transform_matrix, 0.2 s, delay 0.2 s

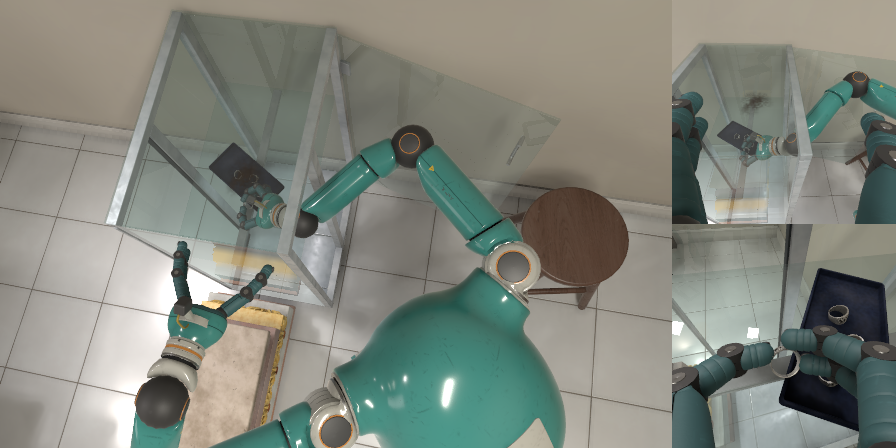R 662 153 44, 75 39 -53, 52 -85 11, 12, tips 0 -16 130, 12 6 130, -12 18 131. L 407 218 469, 63 -70 -32, -75 -66 -2, 126, tips 0 75 145, 12 -74 147, -12 -74 147. Camera 118 99 1292, 27 -8 -96, -56 -82 -9
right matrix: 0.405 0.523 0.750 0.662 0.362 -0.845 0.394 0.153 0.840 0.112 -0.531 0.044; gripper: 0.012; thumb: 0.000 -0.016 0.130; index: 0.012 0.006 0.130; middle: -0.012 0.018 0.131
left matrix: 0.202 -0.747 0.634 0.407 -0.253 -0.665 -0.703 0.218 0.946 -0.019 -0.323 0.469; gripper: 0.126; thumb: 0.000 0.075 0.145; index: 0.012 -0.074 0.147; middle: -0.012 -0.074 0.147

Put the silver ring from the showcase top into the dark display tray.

right matrix: 0.433 0.343 0.834 0.702 0.226 -0.937 0.268 0.176 0.873 0.072 -0.483 0.047; gripper: 0.000; thumb: 0.000 -0.014 0.128; middle: -0.012 0.014 0.129
left matrix: 0.201 -0.747 0.633 0.407 -0.253 -0.664 -0.703 0.218 0.946 -0.019 -0.323 0.468
